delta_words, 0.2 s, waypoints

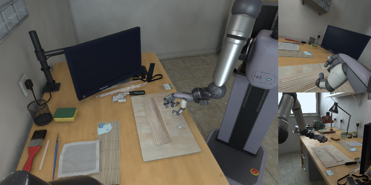R 105 550 608, -55 80 -25, -72 -30 63, 12, tips 14 22 91, 14 57 92, 5 37 62, -8 34 56. Camera 648, -2 59 80, 100 4 0

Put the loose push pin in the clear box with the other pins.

R right 39 down 22 near 1 tipnear 9 cw 28 tipright 8 close 1t500499500i499500500m500500501r500500501
